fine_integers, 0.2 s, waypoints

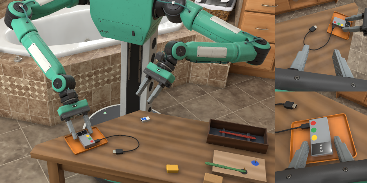R 695 113 821, 42 61 -67, 82 -57 0, 53. L 554 303 964, 67 -30 -68, -39 -92 1, 50. Camera 1556 672 1695, -77 -31 -55, -39 92 4
69534,11350,82054,-22705,-11917,-10130,5299,55430,30332,96395,26793,-5432,11596,4957

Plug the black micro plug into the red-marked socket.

69544,11404,81984,-22704,-11927,-10135,6081,55463,30350,96385,26795,-5434,11595,4957
